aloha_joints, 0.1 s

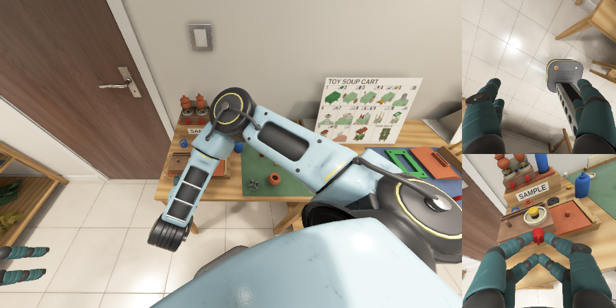R joints 92 -9 -127 106 -130 106 81, 418 -27 87, 76 -40 -51, -58 -76 -29, 13, tips 19 -15 130, 19 14 131, -19 4 128, -19 -6 128. L joints 141 98 -117 139 -76 110 -45, 291 331 258, 0 0 -100, 0 -100 0, 112, tips 19 66 131, 19 -66 131, -19 -66 131, -19 66 131. Torso joints 702. Base. Head -28 53. Camera 118 -33 593, 53 -29 -80, -47 -88 0
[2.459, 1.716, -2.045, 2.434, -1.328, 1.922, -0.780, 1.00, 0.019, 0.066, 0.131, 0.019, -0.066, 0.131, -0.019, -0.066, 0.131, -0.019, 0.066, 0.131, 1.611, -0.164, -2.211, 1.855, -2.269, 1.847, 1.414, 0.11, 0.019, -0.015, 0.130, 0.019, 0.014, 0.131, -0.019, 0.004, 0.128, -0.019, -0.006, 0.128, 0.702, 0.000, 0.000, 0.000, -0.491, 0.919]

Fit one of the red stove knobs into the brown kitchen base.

[2.460, 1.715, -2.043, 2.433, -1.325, 1.923, -0.780, 1.00, 0.019, 0.066, 0.131, 0.019, -0.066, 0.131, -0.019, -0.066, 0.131, -0.019, 0.066, 0.131, 1.496, -0.365, -2.254, 1.553, -2.266, 1.834, 1.165, 0.00, 0.019, 0.006, 0.120, 0.019, -0.019, 0.112, -0.019, -0.016, 0.114, -0.019, 0.016, 0.115, 0.702, 0.000, 0.000, 0.000, -0.491, 0.918]
